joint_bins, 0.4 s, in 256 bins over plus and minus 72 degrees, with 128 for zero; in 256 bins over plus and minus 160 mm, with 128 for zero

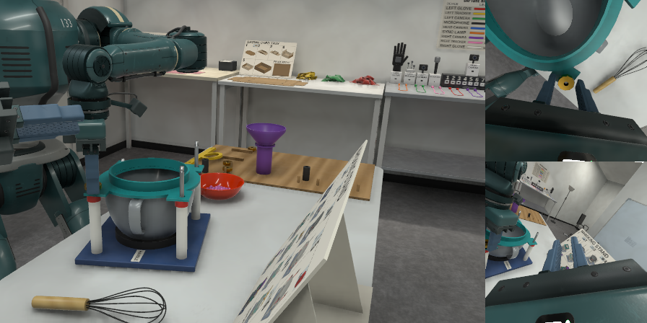R joints 69 57 -69 75 -12 61 -134, 568 -218 307, 24 97 -1, 69 -16 71, 20. L joints 90 -1 -92 81 -89 88 -42, 419 -91 152, -1 -1 -100, 83 -56 0, 38. Torso joints 345. Base. Camera 1096 -540 439, -58 76 -29, 79 62 4

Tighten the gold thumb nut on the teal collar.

128 128 128 128 128 128 128 46 128 128 128 128 128 128 137 96 128 128 128 128
